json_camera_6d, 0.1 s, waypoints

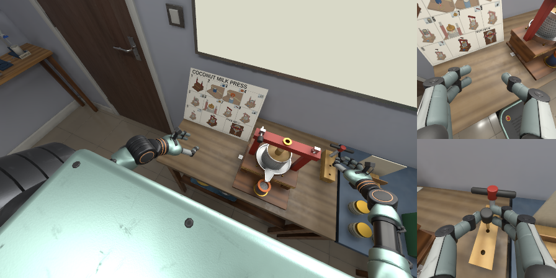R 612 98 735, 15 -49 86, 99 14 -9, 14, tips 0 -16 144, 12 14 146, -12 16 146. L -75 15 690, 57 -8 82, 63 68 -37, 54, tips 0 36 146, 12 -35 147, -12 -35 147. Base. Camera 798, 0 -52 -85
{"right": {"position": [0.612, 0.098, 0.735], "rotation": [0.079, -0.858, -0.507, 0.986, 0.142, -0.087], "gripper": 0.014, "thumb": [0.000, -0.016, 0.144], "index": [0.012, 0.014, 0.146], "middle": [-0.012, 0.016, 0.146]}, "left": {"position": [-0.075, 0.015, 0.690], "rotation": [0.530, -0.726, -0.439, 0.629, 0.683, -0.372], "gripper": 0.054, "thumb": [0.000, 0.036, 0.146], "index": [0.012, -0.035, 0.147], "middle": [-0.012, -0.035, 0.147]}, "base": [0.000, 0.000, 0.000]}

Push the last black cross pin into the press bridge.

{"right": {"position": [0.612, 0.093, 0.726], "rotation": [0.071, -0.854, -0.515, 0.987, 0.133, -0.085], "gripper": 0.000, "thumb": [0.000, 0.007, 0.132], "index": [0.012, -0.005, 0.137], "middle": [-0.012, -0.005, 0.137]}, "left": {"position": [-0.075, 0.015, 0.690], "rotation": [0.533, -0.722, -0.441, 0.622, 0.688, -0.375], "gripper": 0.053, "thumb": [0.000, 0.036, 0.146], "index": [0.012, -0.035, 0.147], "middle": [-0.012, -0.035, 0.147]}, "base": [0.000, 0.000, 0.000]}
